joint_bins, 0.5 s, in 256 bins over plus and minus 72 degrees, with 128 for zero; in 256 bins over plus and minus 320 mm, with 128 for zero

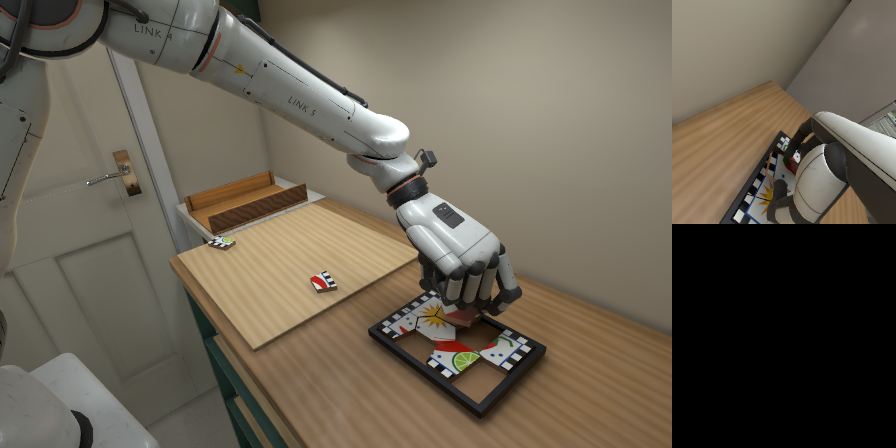R joints 19 29 98 -66 65 91, 594 -322 52, 1 -3 -100, -15 -99 3, 27, tips 23 33 155, 24 97 156, 9 64 89, -14 61 79, -31 59 72. Torso joints 503. Base. Camera 114 -495 455, 68 59 -44, 61 -78 -11

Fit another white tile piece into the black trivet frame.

131 139 114 129 146 132 21 128 128 128 128 128 128 128 128 128 128 128 128 128 128 128 128 128 128 128
